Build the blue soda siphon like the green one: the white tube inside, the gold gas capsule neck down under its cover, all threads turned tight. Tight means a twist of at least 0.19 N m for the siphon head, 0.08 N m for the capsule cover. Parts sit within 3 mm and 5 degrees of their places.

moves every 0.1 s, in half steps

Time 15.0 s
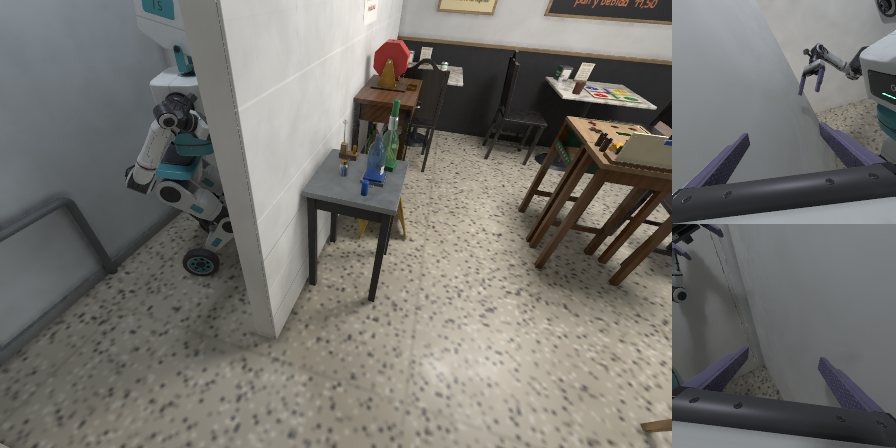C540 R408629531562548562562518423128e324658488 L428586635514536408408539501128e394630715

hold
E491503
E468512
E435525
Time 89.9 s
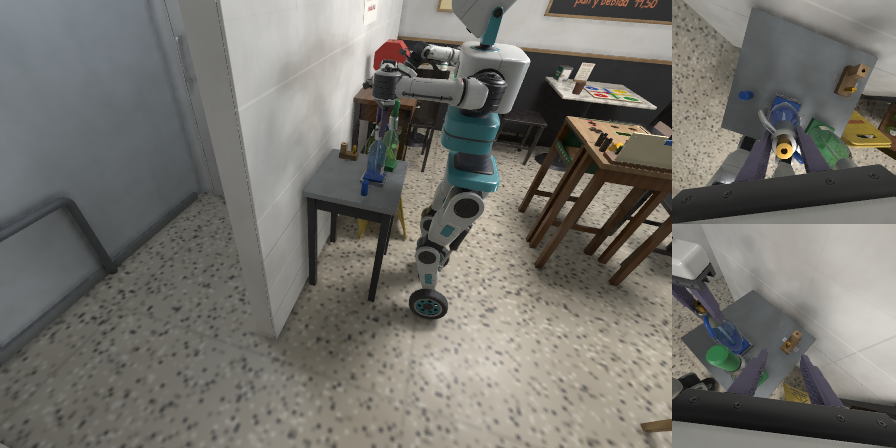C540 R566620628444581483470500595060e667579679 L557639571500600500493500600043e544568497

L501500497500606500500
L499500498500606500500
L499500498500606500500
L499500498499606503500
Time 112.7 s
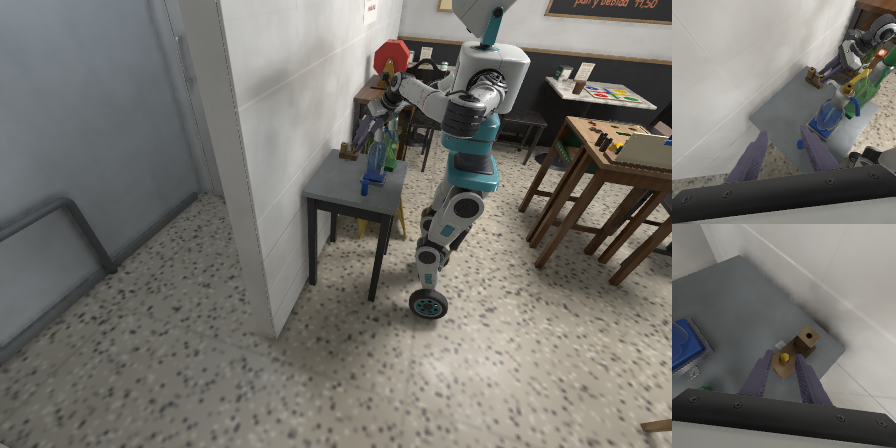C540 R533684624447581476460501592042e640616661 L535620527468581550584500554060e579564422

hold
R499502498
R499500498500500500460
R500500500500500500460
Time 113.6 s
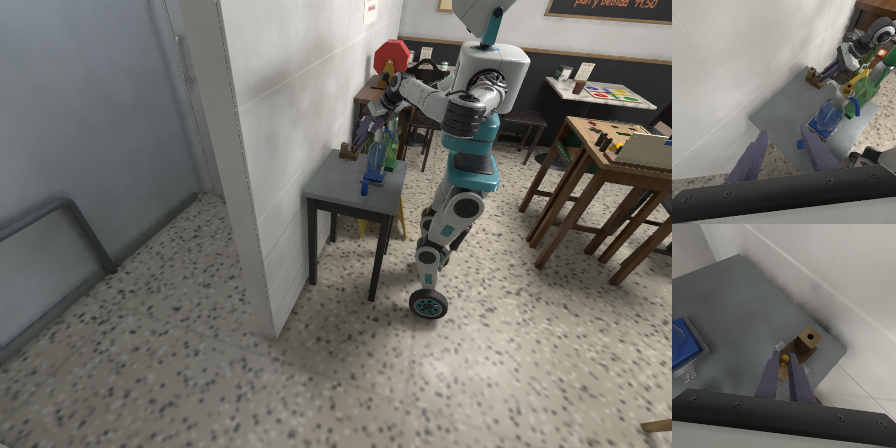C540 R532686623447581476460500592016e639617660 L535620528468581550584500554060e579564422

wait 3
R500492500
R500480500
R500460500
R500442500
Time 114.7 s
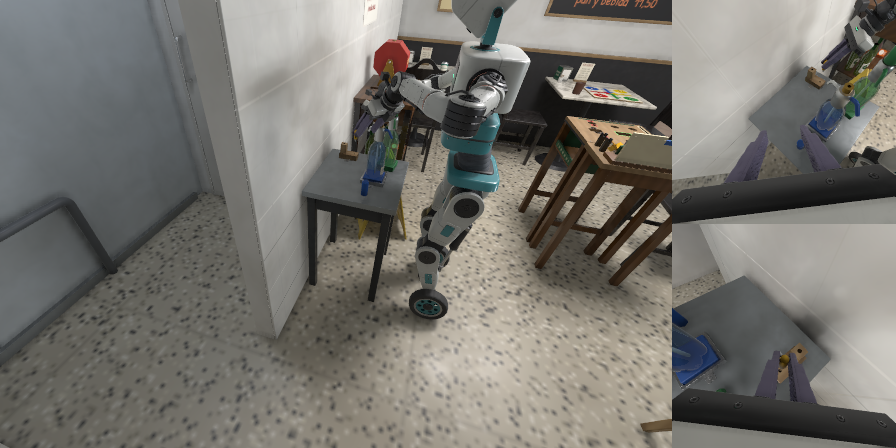C540 R532662624446581477460500592016e639609666 L535620528468581550584500554060e579564422

R503400489499496498500
R508404479499494498500
R514410466500490500500
R520416452500486500500e477468507
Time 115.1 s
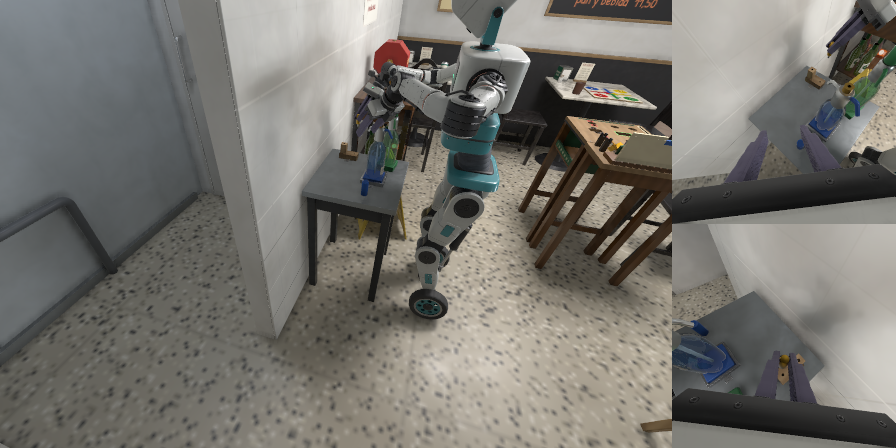C540 R534640619448581474456500590016e635602669 L535620528468581550584500554060e579564422

R525422440501482497500
R528428430501478497500
R532436423499476498500
R533442418497478499500
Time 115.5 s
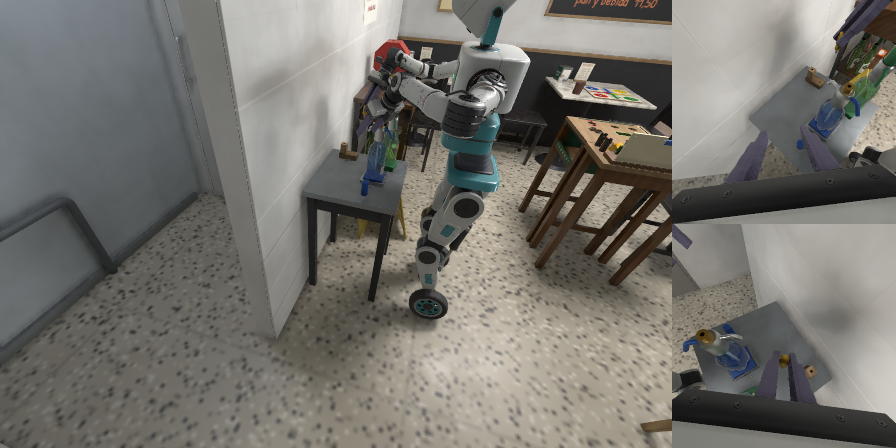C540 R540624604453582468443500582016e628597668 L535620527468581550584500554060e579564422

R535452413497478499500
R537464411500476500500
R538480408498478501500
R537490411498480501500
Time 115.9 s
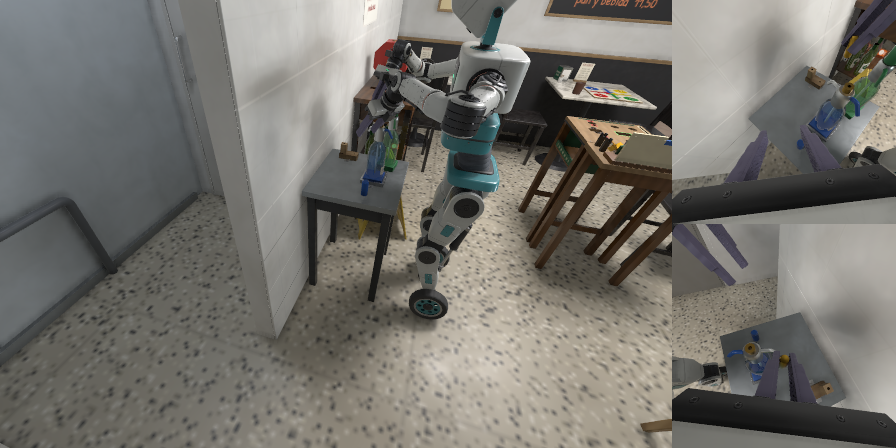C540 R547616588459582461431500572016e619596664 L535620527468581550584500554060e579564422

R532494423498482501500
R526496437498486501500
R518498457498490501500
R511500475498494501500
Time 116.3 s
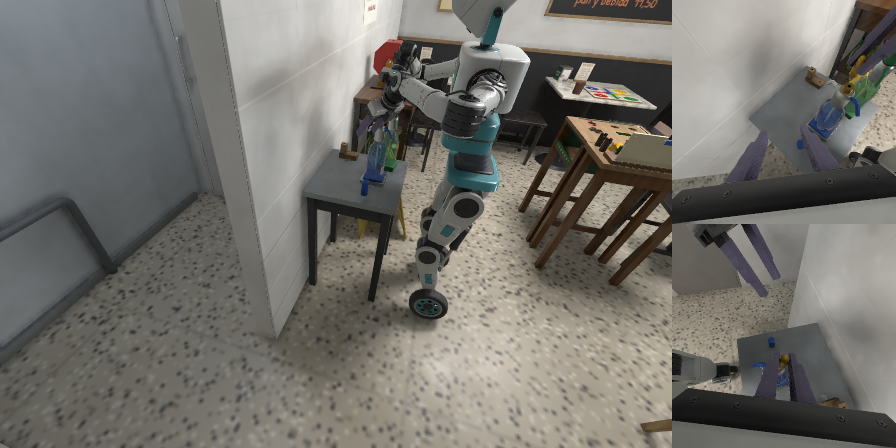C540 R555615571464581455422500563016e612597659 L535620527468581550584500554060e579564422

R505500488
hold
hold
hold
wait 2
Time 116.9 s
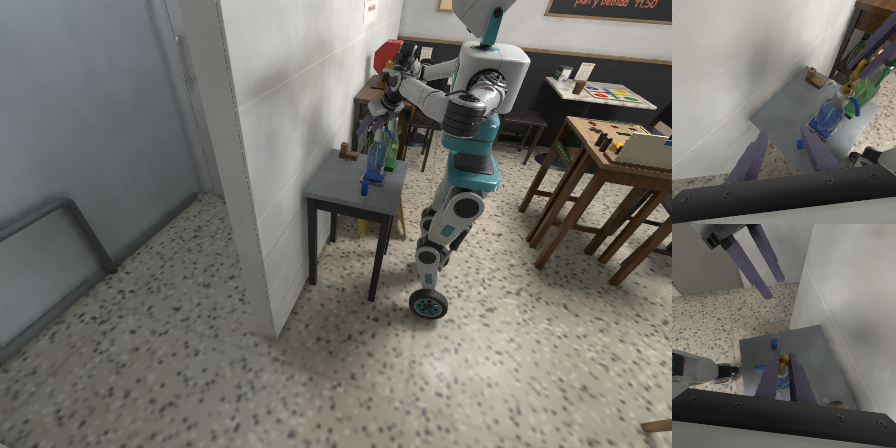C540 R555615569464581454422501562016e612597658 L535620528468581550584500554060e579564422

R500504500
R502510499
R501512497
R501514497
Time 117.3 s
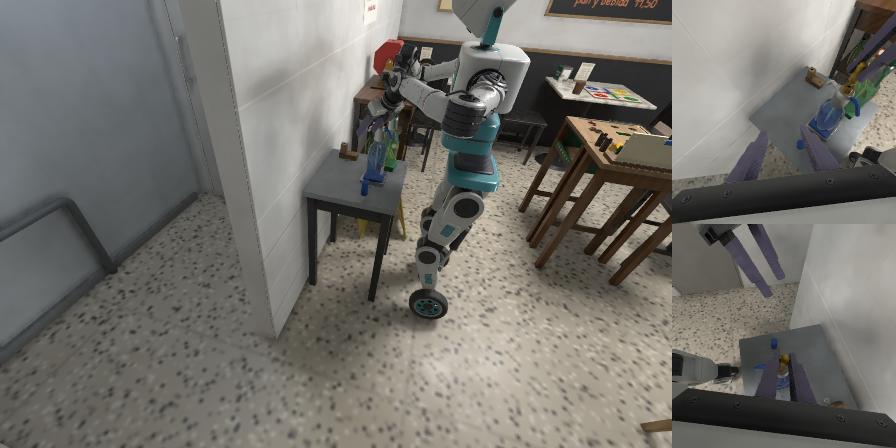C540 R555617569464581454422501562016e612598658 L535620528468581550584500554060e579564422

R500512500
R501508502
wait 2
R500500500
hold
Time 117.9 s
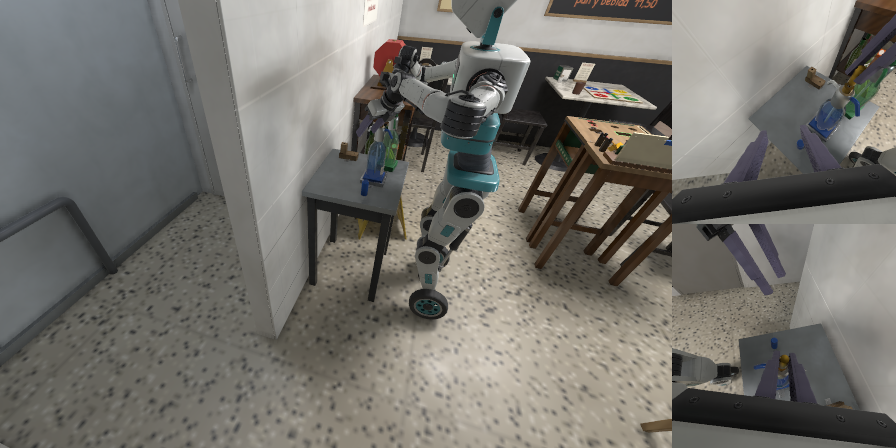C540 R555619569464581454422501562016e613599658 L535620527468581550584500554060e579564422

R500504500
R500510500
R500514500
R500512500
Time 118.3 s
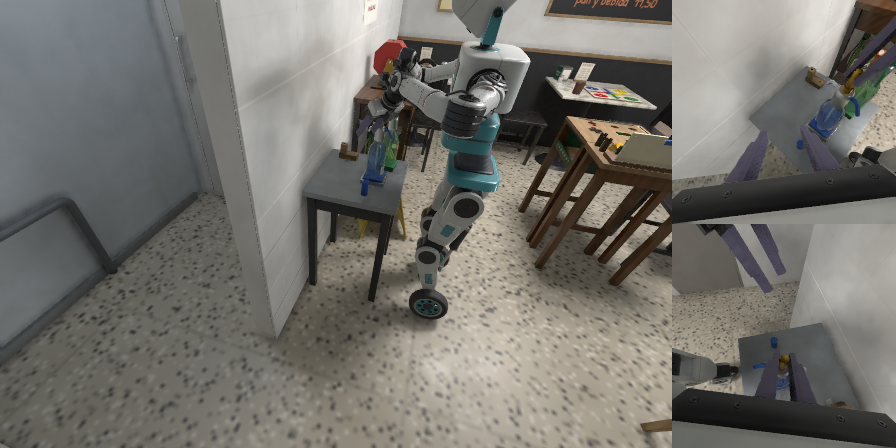C540 R555621569464581454422501562016e614600658 L535620528468581550584500554060e579564422

hold
hold
R500506500502500499526
hold
hold
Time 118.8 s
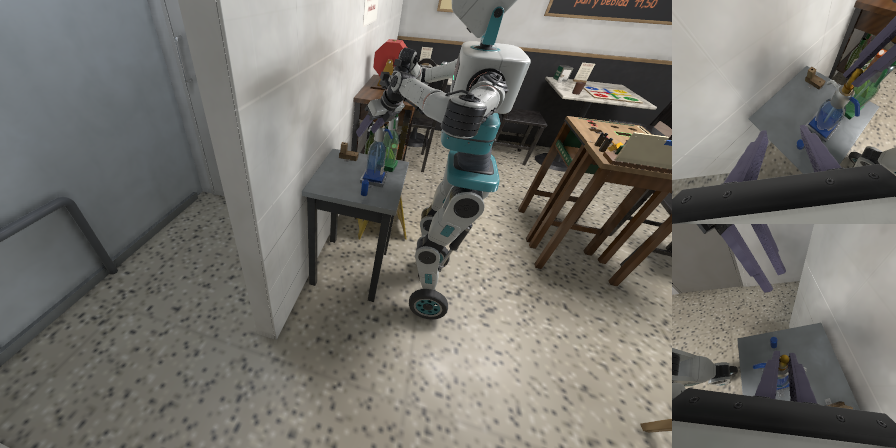C540 R555621569463581454422500562016e614600658 L535620527468581550584500554060e579564422

hold
R500504500
hold
hold
hold
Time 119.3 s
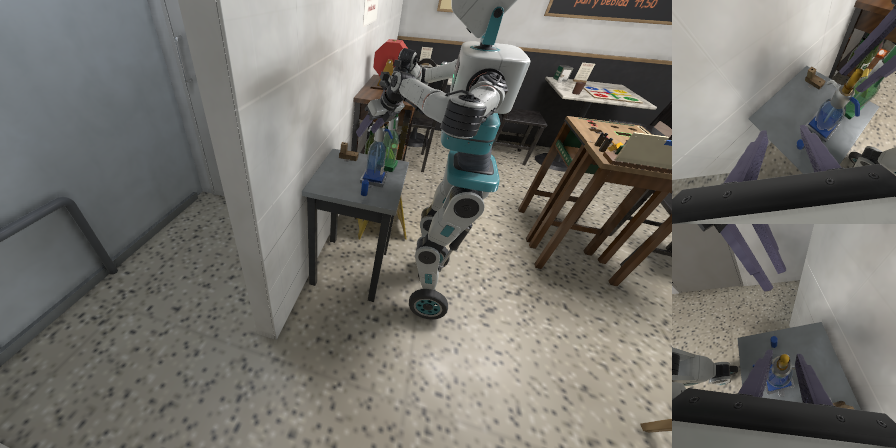C540 R555622569464581454422500562042e614600658 L535620527468581550584500554060e579564422

R500490500 L501508502501496496500
R500478500 L503520503499488490500
R500460500 L504536507498478482500
R499446503 L506550511498468475500
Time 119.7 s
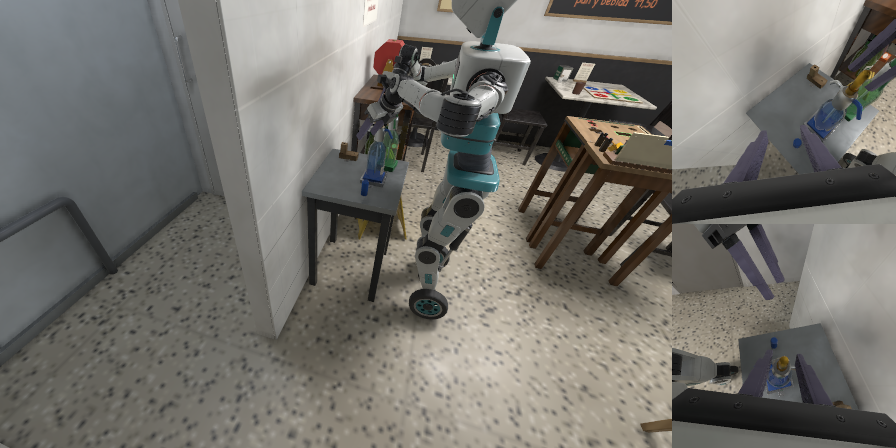C540 R555617569464581454422500562042e612598658 L536624528470583547579494561060e576564425

R497438511500502500500 L508570512496456468500
R495438523500506500518 L511584513494446462500
R492456542499512498500 L511592515491438459500
R490478560501516497500 L512596517489432459500
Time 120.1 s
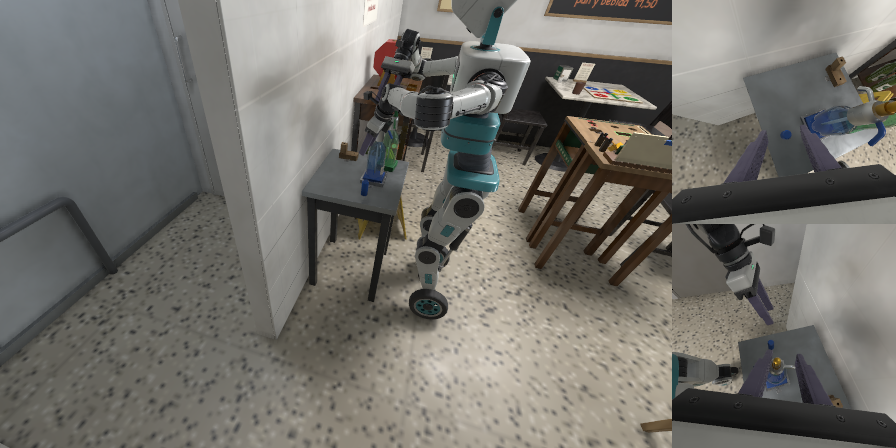C540 R555604574462582456425500566042e610591660 L538642531480592533545479587060e563565436

R485502578502520499500 L512598519487428464500e436526583
R485522593502524499500 L512596517484428469500e446528587
R494532599502528499500 L512592517483430474500e456536585
R504534597502528499500 L511584515484434476500e468544577
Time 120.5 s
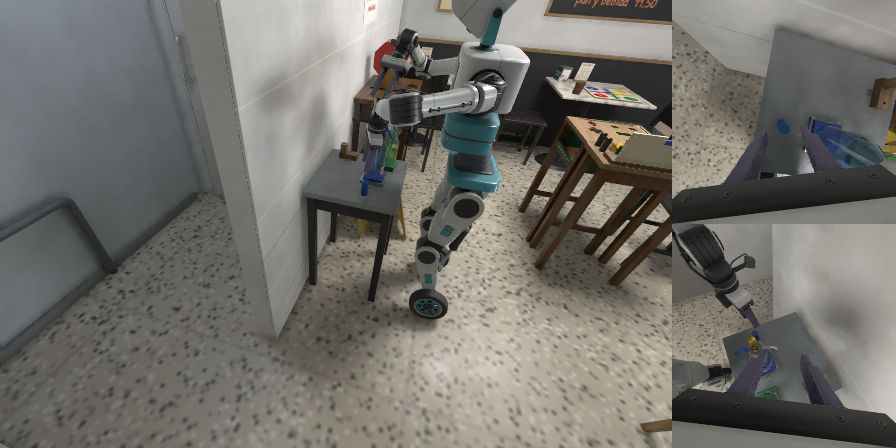C540 R552608594455582465438500578060e622591668 L540663535491599513489486598060e550572455

R517534593500528500500 L510570512484444482500e478540568
R529534591500528500500 L509556510486456488500e485532553
R539532588501528502500 L506536506492470494500e493522536
R544532580499526503500 L503522503495482497500e496510520
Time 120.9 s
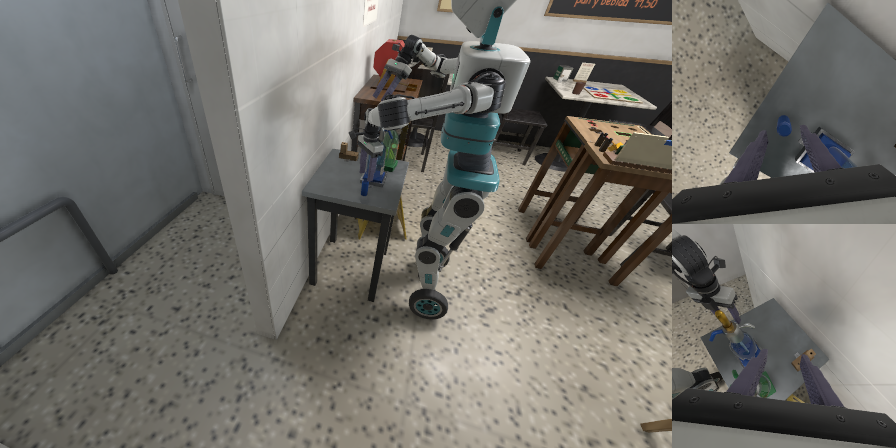C540 R557615614448582475456500590060e645590676 L542676538499600501455499589060e547580467

R543526568499522503500 L501510502e499506509
R534520554499518503500 Le500502500
R522514537501512502500 L500500500500500500500
R513510521500506500500
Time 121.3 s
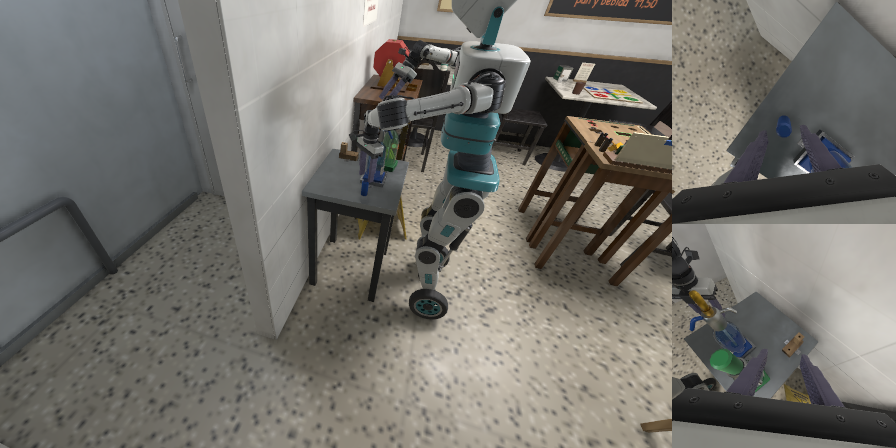C540 R565620626444581482469500595060e665581679 L542677538500600500452500588060e547580469

R506504511
hold
hold
hold
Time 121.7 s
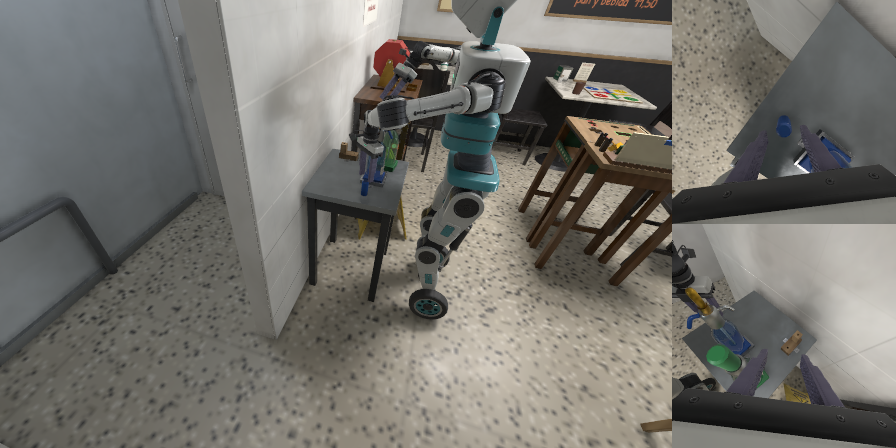C540 R566620628444581482470500595060e667579679 L542677538500600500452500588060e547580469

L500510500
L500522500
L502538499
L503548501
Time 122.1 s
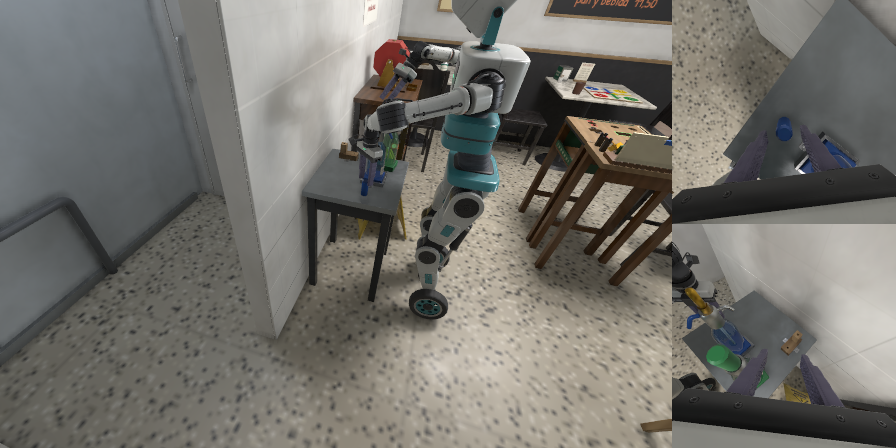C540 R566620628444581482470500595060e667579679 L543683538500600500452500588060e547583470

L501550502
L500544500
L500532500
L500520500
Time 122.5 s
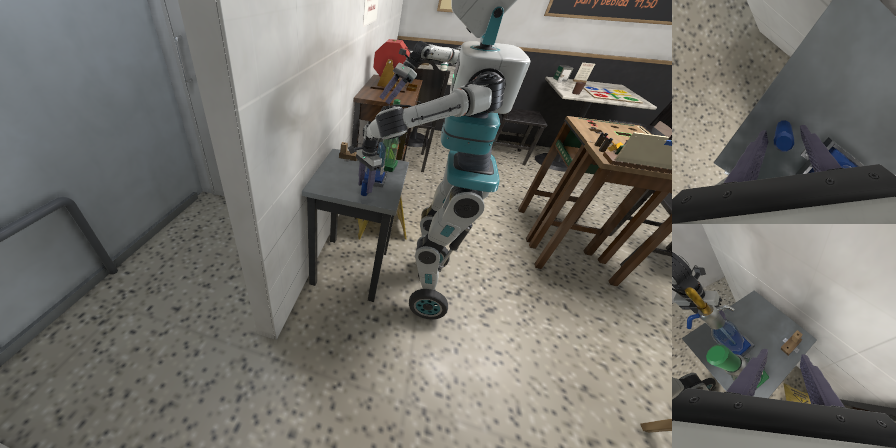C540 R566620628444581482470500595060e667579679 L543691538500600500452500588060e547588472

hold
hold
L500500500500500500460
L500500500500500500460
L500500500500500500460
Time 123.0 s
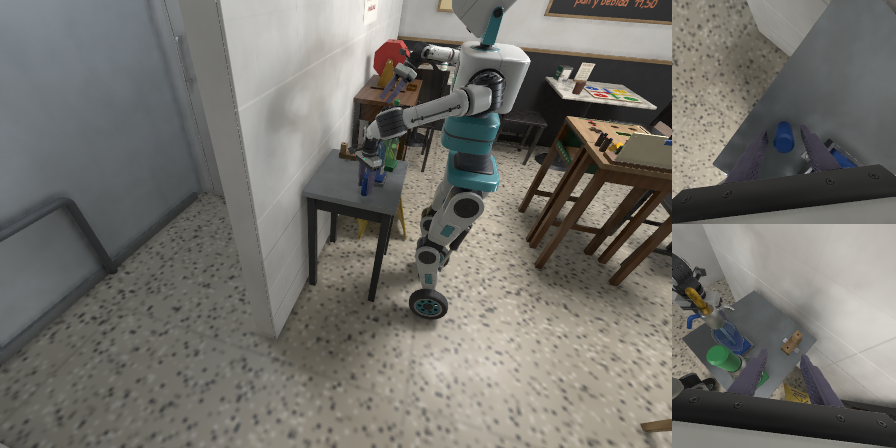C540 R566620627444581482470500595060e667579679 L543692538500600500452500588052e548589472

L500500500500500500460
L500500500500500500469
hold
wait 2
L500490500
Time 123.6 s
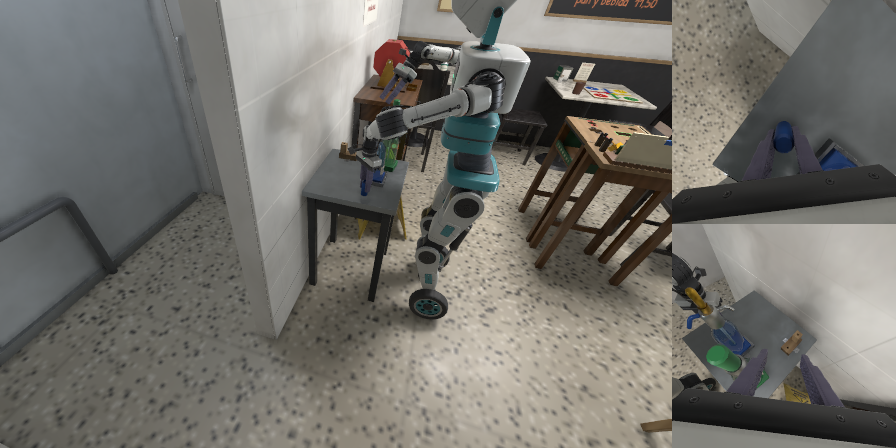C540 R566620627444581482470500595060e667579679 L543692538500600500452500588030e548589472

L500478500
L500458500
L500440500e494460487
L500418500
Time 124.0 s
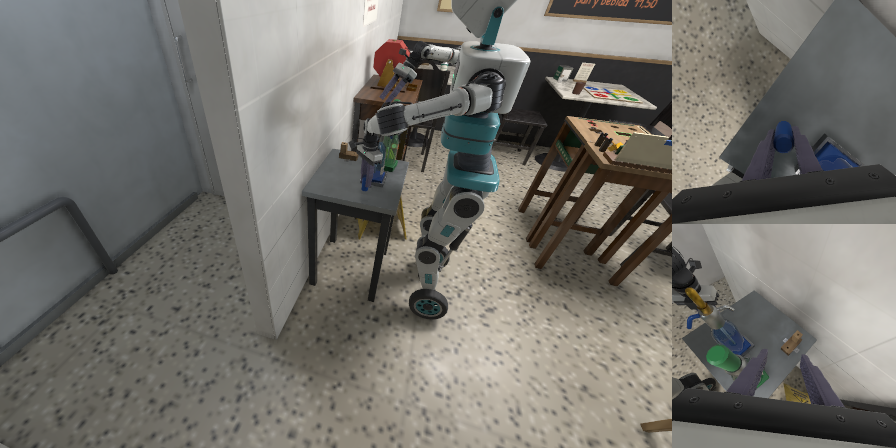C540 R566620627444581482470500595060e667579679 L543684538500600500452500588030e547584470

L500402500
L501396502
L501394502
L504394507
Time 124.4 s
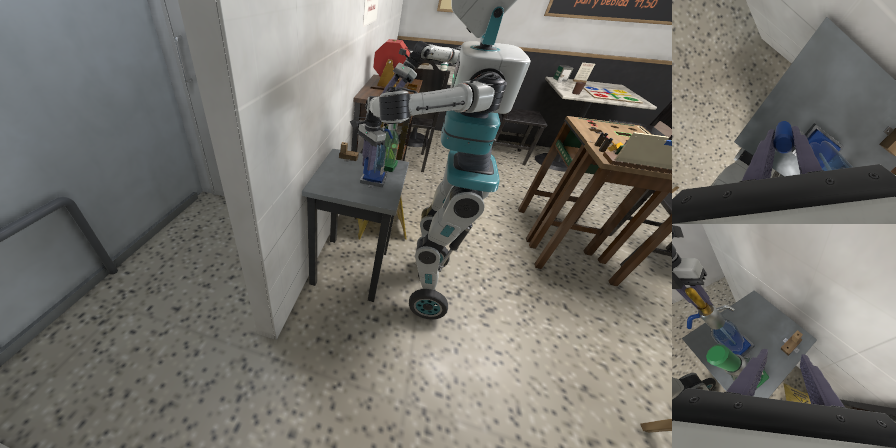C540 R566620627444581482470500595060e667579679 L543661538499600500452499588030e547573466

Re500498500 L506394513e500446500
L508396518e499446509
L510396526e499450515
L514398531e499448523
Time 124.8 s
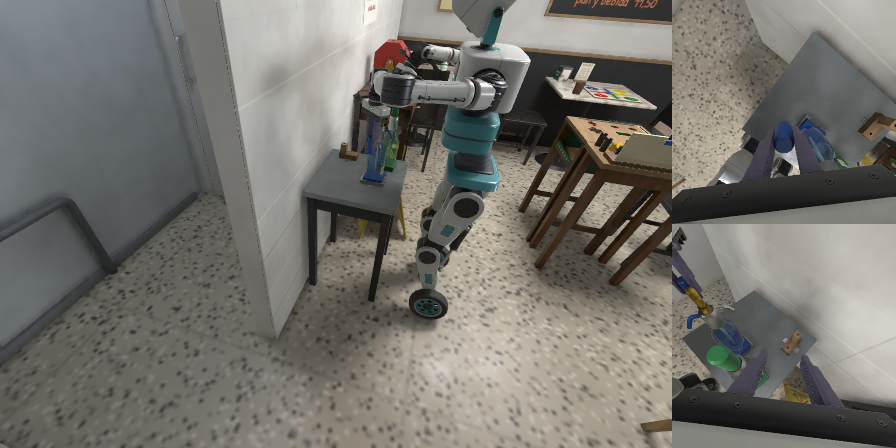C540 R566620628444581482470500595060e667579679 L544638542500600500452500588030e546561467

R500500500 L515398533
L513398534
L515402535
L517414541
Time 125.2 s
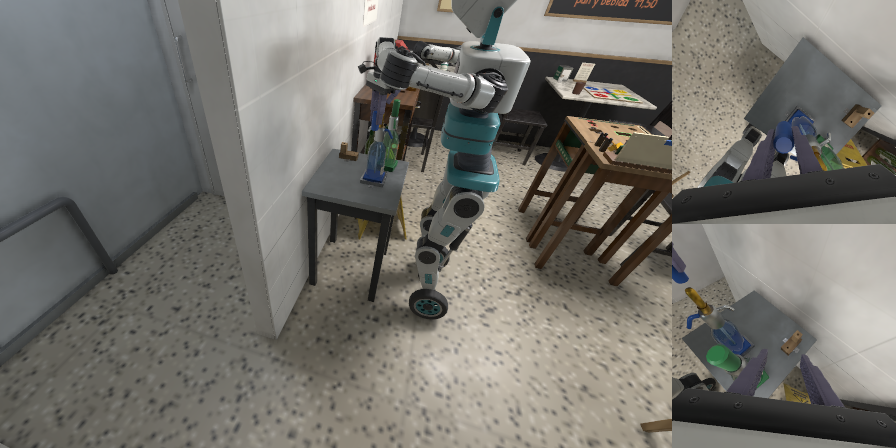C540 R566620628444581482470500595060e667579679 L548615550500600500452500588030e547550474

L519428546
L524450555
L526472563
L526492563
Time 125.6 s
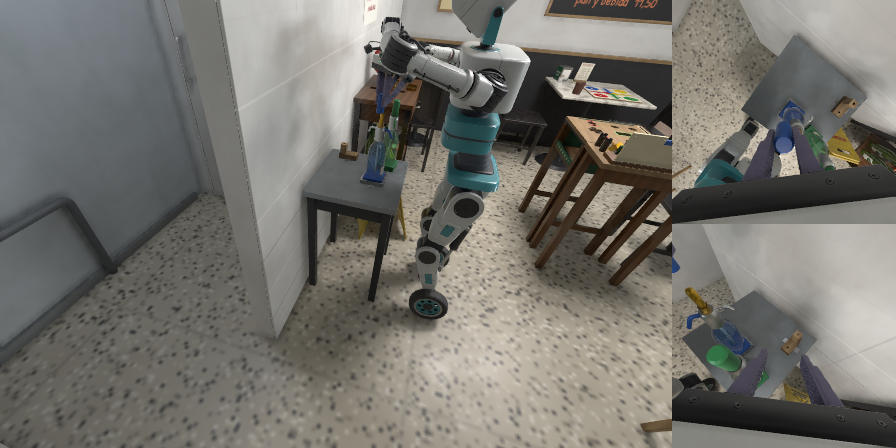C540 R566620627444581482470500595060e667579679 L553604561500600499452501588030e548544487

L524506555
R500500500 L517510541
L510508524
L504504511
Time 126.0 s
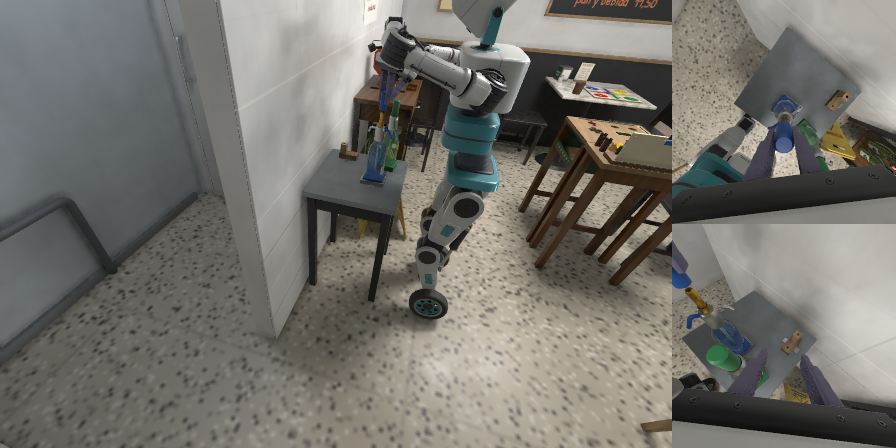C540 R566620628444581482470500595060e667579679 L557605571500600500452500588030e548543496

hold
hold
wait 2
L500502500
L500506500
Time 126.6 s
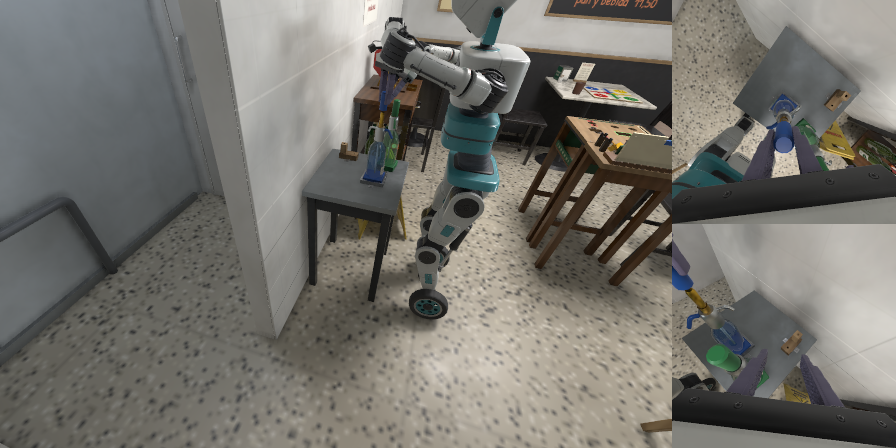C540 R566620628444581482470500595060e667579679 L557605571500600500452500588030e548543497

L500520500
L501538502
L501556502
L500564500
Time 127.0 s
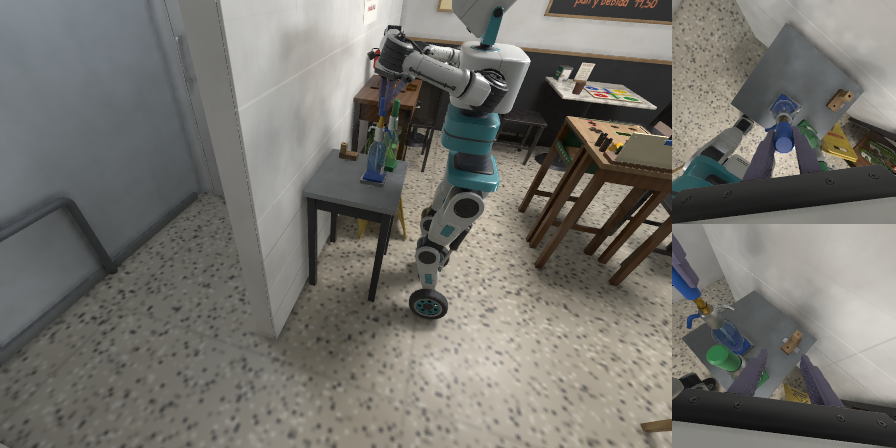C540 R566620628444581482470500595060e667579679 L557613571500600500452500588030e547547497

L500548500
L500526500502498499500
L502510499500484500500
L502504499500470500500
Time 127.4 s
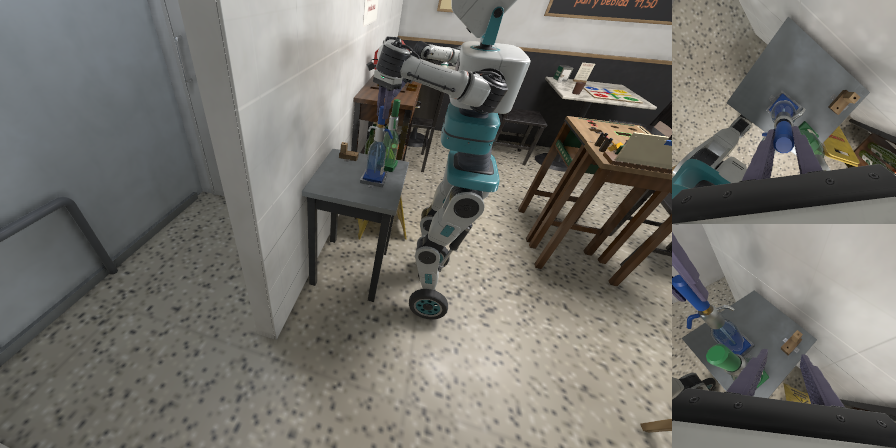C540 R566620628444581482470500595060e667579679 L557620571500600500448500585030e546551497

L501500502500466500500
L497498503500464500500
L496498501500464500500
L497500499500464500500
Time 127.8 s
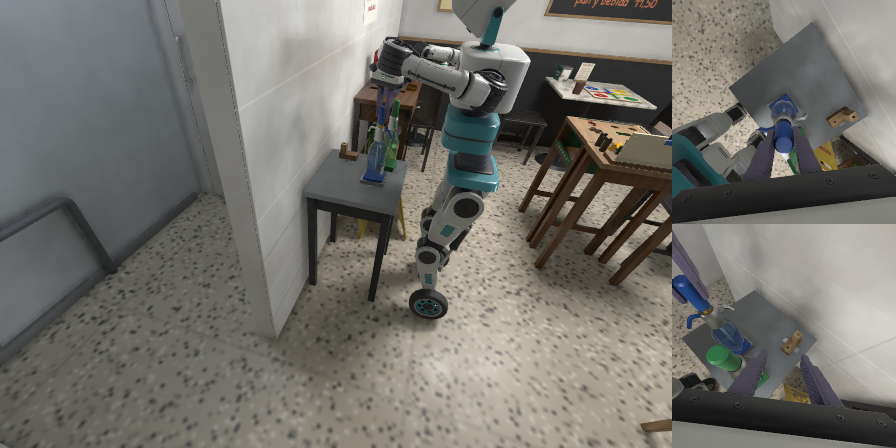C540 R566620628444581482470500595060e667579679 L557620571500600500427500568030e547549497

L499500498500464500500
L501500497500468500500
L502502499500480500500
L500504500
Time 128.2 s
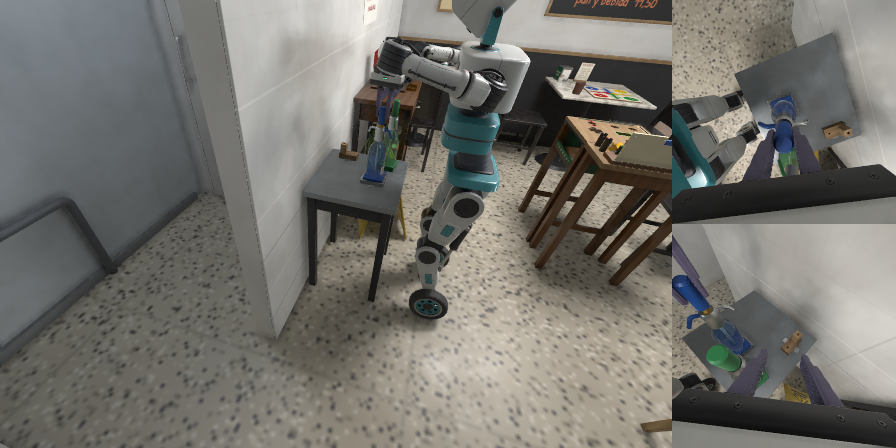C540 R566620628444581482470500595060e667579679 L557620571500600500413500550030e547549497

L501504502
hold
hold
hold
L500504500
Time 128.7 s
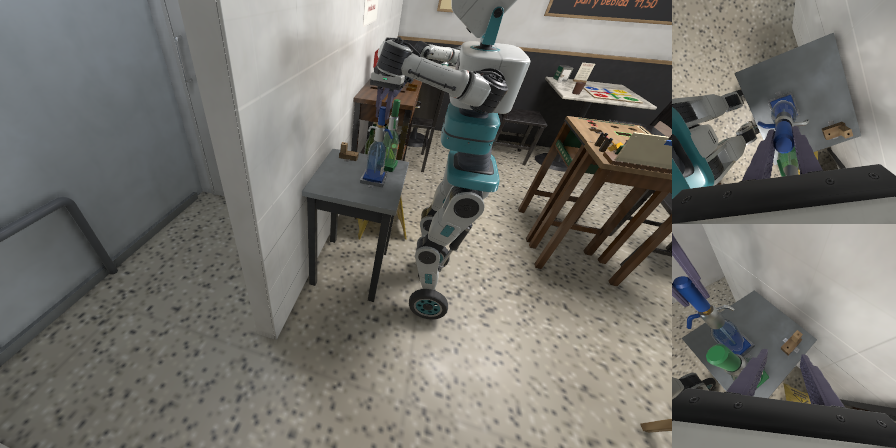C540 R566620628444581482470500595060e667579679 L557621571500600500413500550030e547549497

L500508500500508500500
L500506500500546500500
L500502500500586500500
L498502501500602500500
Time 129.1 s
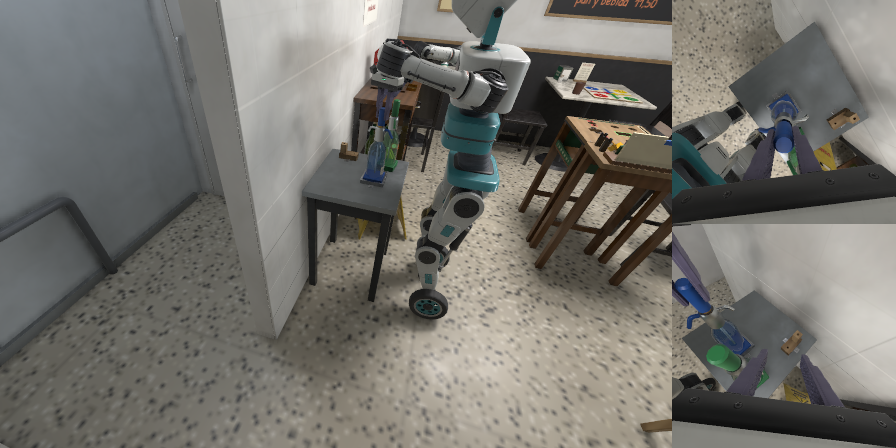C540 R566620628444581482470500595060e667579679 L557622571500600500435500576030e546551497

L498502501500604500500
L498502501500606500500
L498502501500608500500e497510499
L498502501500606500500
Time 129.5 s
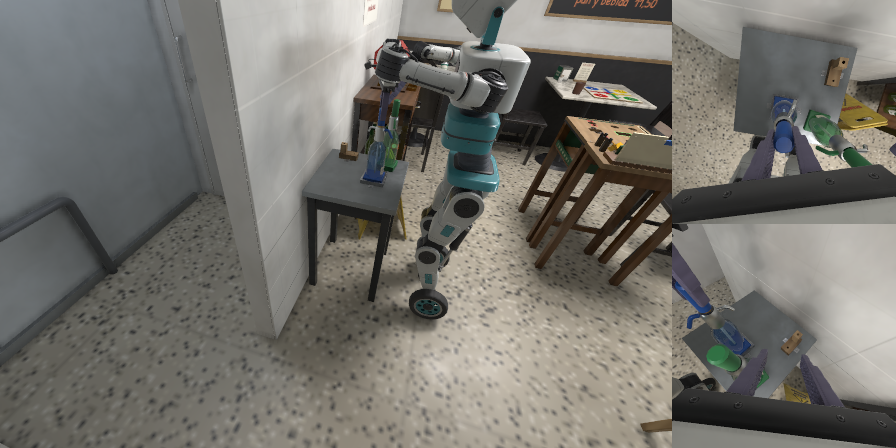C540 R566620627444581482470500595060e667579679 L557622571500600500510500600030e546554497

L500502500500606500500
L501502502500606500500
L499502503500608500500
L499502503500608500500
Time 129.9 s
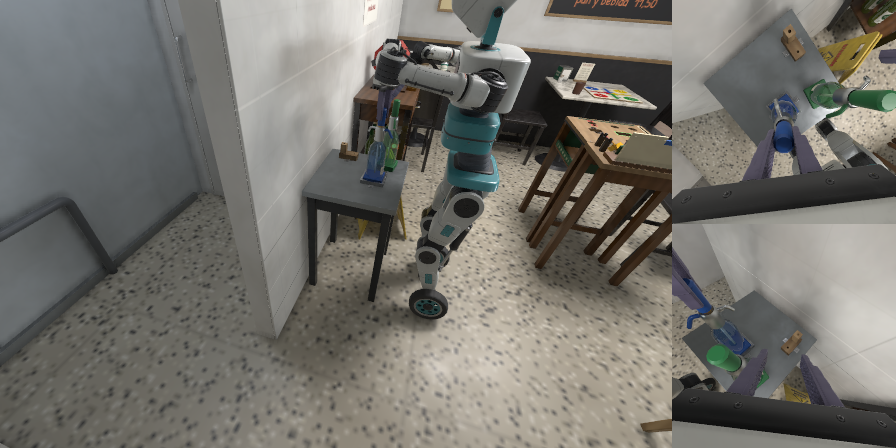C540 R566620627444581482470500595060e667579679 L557622571500600500579500562030e545556497

L498502501500606500500
L500502500500606500500
L501502502500606500500
L501502502500606500500
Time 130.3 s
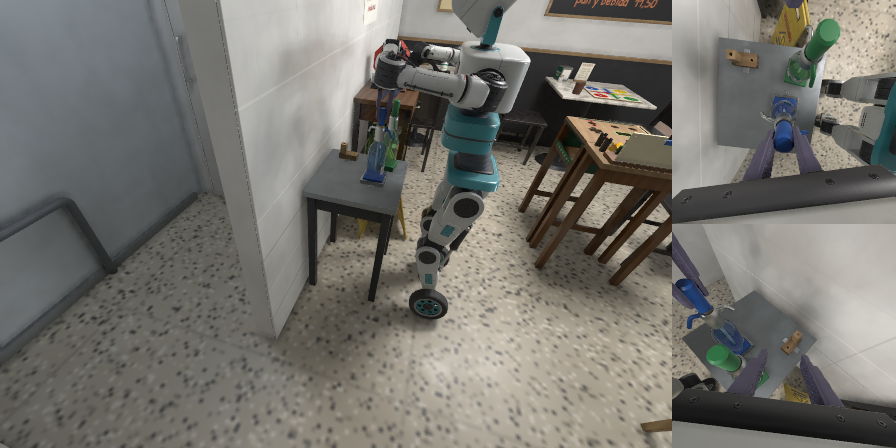C540 R566620628444581482470500595060e667579679 L557622571500600500599500486030e545559497

L501502502500608500500
L501502502500608500500
L501502502500606500500e500502500
L501502502500606500500
